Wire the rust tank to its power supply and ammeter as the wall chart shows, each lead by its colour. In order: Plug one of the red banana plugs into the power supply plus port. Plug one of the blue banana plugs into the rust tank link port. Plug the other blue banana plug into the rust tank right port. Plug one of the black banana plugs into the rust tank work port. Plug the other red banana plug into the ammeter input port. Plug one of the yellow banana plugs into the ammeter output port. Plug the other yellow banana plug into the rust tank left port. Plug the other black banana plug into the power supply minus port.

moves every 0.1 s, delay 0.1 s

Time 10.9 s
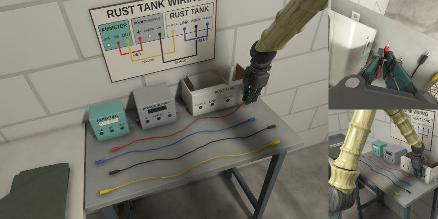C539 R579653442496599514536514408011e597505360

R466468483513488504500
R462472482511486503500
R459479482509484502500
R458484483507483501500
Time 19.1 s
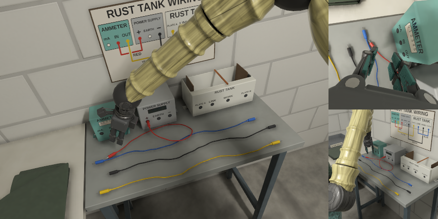C539 R445649397464591520526489596040e559523360

R484510486505483496500
R482513485504482496500
R481516485504482496500
R482517485504484495500
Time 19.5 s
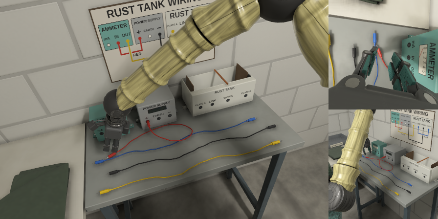C539 R438654392464592517499481598040e555529364

R484514486504486496500
R487511489503489497500
R493507494502494499500
R497503497501497500500
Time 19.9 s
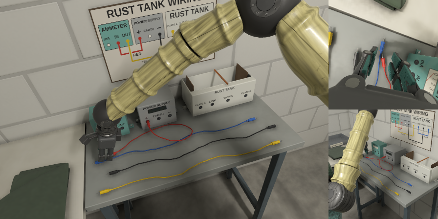C539 R431660387467593515479477595040e549537367

hold
hold
hold
R495501499498501495496
R490503499496501490490e488525513
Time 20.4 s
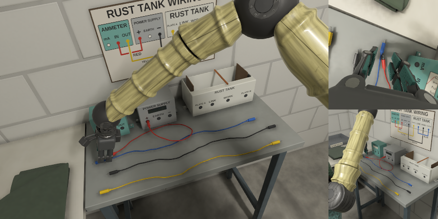C539 R431660386466593515477477595040e549538367

R485506499494501486500
R484506498493501484496
R485505496494500484500
R487507496495500486500
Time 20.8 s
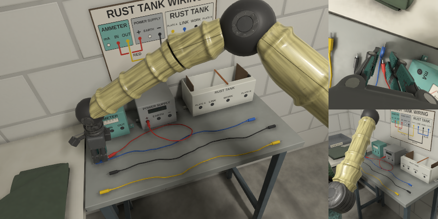C539 R425662386485599507476490596025e541551371

R491511498496500491500
R495514499498500495500
R500510494
R503505488500500499500
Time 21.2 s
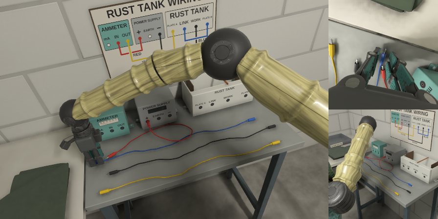C539 R421666385499600500475500597026e532563370

R504501485
R505500485
R505493490501500502500
R506486495501500505506
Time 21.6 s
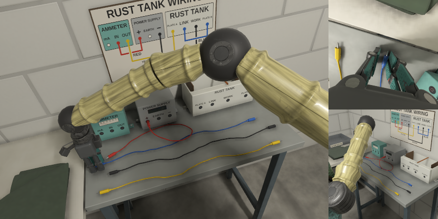C539 R422668379501600500475500597026e532561368

R510485500503500509500
R514490503505500514511e527466505
R515493504506500516500e529464503
R516493504505500516503
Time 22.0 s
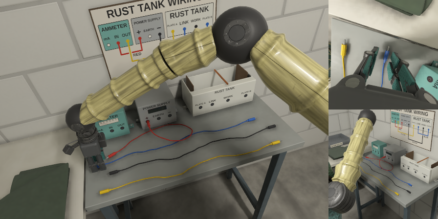C539 R426663379488599506475491596037e540549368

R514494502504500513500
R510495501503499510500
R506497501502499505500
R502499501501500502500
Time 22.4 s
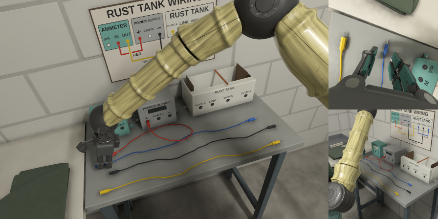C539 R432661380468594513478480595040e549537366

R500500501
hold
hold
R498503501499500495480
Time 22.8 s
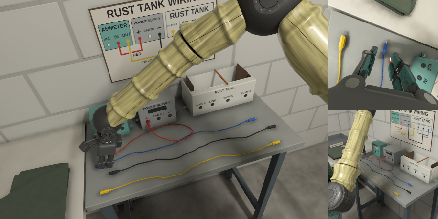C539 R433660380467593513478478595040e549535365

R495506503497500491500
R491509504495500487500
R491510505494500485500
R492511503495499485500
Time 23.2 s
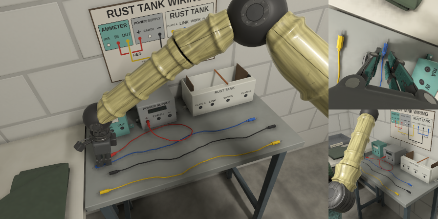C539 R430663381481598508475487596020e546543370

R494511502496499487500
R497512501497500490500
R499511501497500492500
R500509500
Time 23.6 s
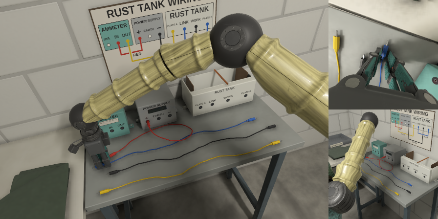C539 R428668382498600501473499596020e538556372

R500506500
R500503500
hold
hold
R500503500500500500480
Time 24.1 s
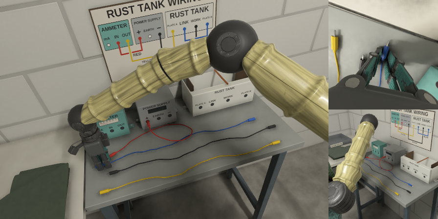C539 R428669382501600500473500596020e536559372

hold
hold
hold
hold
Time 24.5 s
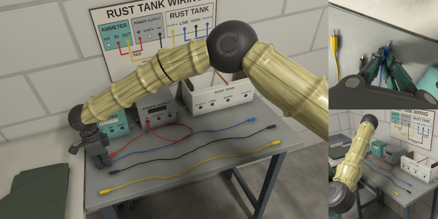C539 R428670383501600500473501596011e536559372

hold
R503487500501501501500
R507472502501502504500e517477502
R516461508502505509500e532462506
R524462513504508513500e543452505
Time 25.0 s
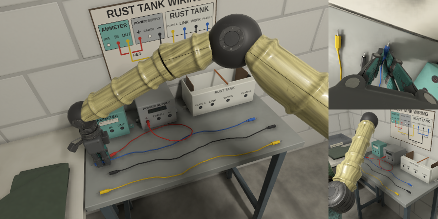C539 R429664383498600501475499597011e539554372

R528462516505509516500
R530463516505510516500
R534464518504511514500
R539468518504513512500
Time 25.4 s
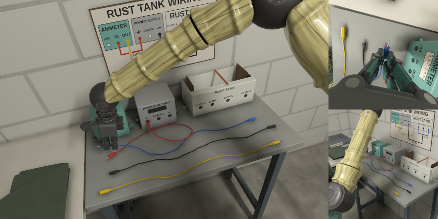C539 R441648389477597510489487599011e558533371

R543474519503515509500
R545480518501516507500
R546488518498518505500
R546494517497519503500e526480485
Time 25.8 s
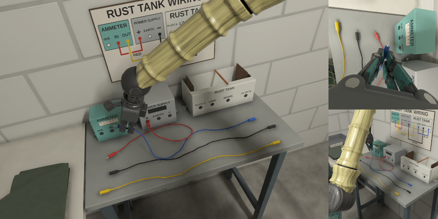C539 R459636396466592521513483598010e575514361

R545498516496518501500e523484488
R545500515495518501500e521486489
R545500515495518501500e521487490
R544500515495518502500
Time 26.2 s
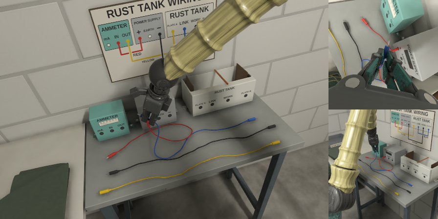C539 R477635402467591524536488592011e586506355

R544500515495519502500
R544500515496519502500
R544499515496518503500
R545501515496518503500
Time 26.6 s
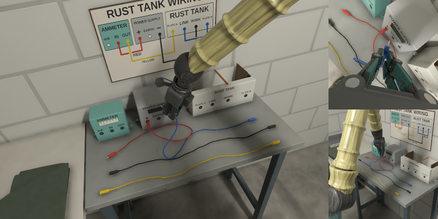C539 R497635408471592526561497579011e595501350

R546505515495518502500
R546509515495518500500
R546514515494518497500e510499504
R547520515493517495500e508503512
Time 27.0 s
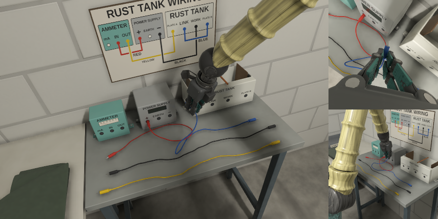C539 R519637414475593528582505557011e602498347

R545528514491515493500e504508521
R542533513489513492500e501513528
R538535512488511491500
R534533511487510491500
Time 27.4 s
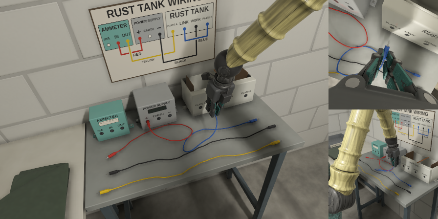C539 R537646419487597521592504538011e606501356

R522525512488507493500
R510515513490503495500
R501507509494501497500
R499502504
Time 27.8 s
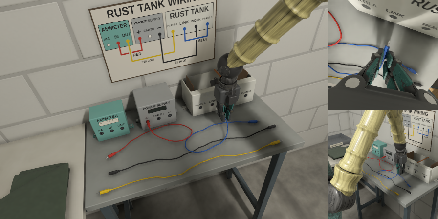C539 R549659425499600501597500526011e608510371

R499499501
R499499501
hold
hold
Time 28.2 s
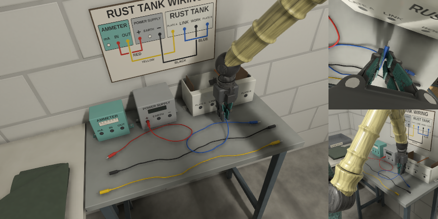C539 R549659426500600500597500526011e608511372

R500499500
hold
hold
hold
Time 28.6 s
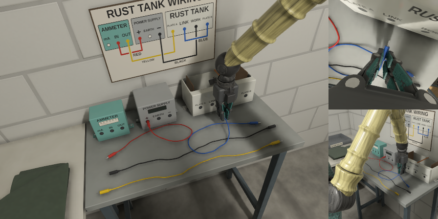C539 R549659426500600500597500526011e608511373

hold
hold
hold
hold
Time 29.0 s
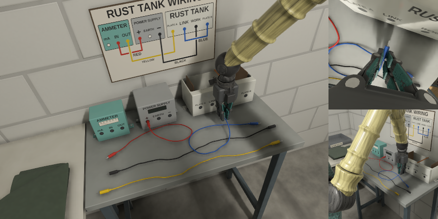C539 R549659426500600500597500526011e608511373

hold
hold
hold
hold
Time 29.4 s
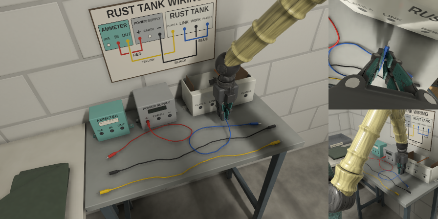C539 R549659426500600500597500526011e608511373

hold
hold
hold
hold
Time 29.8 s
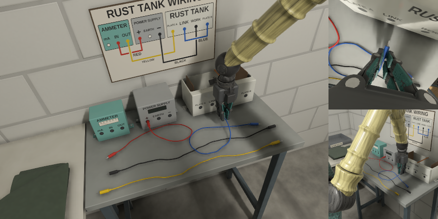C539 R549659426500600500597500526011e608511373

hold
hold
hold
R493500509
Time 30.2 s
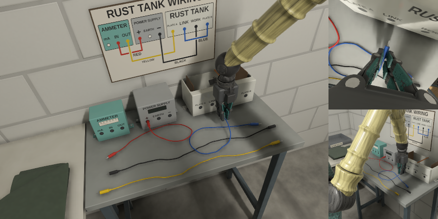C539 R549659426500600500597500526011e608511373

R486500518
R487501520
R491500516
R495499513
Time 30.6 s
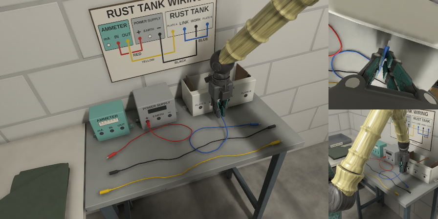C539 R546660431501600499597500526011e606514376

R496499513
R496500513
R496499513
R496500511
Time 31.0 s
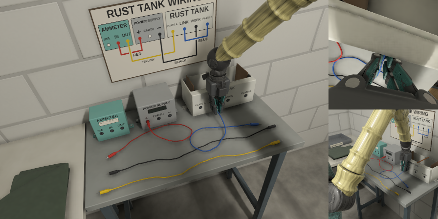C539 R544660437501600499597500526011e605517379

hold
hold
R499500503
R500500499
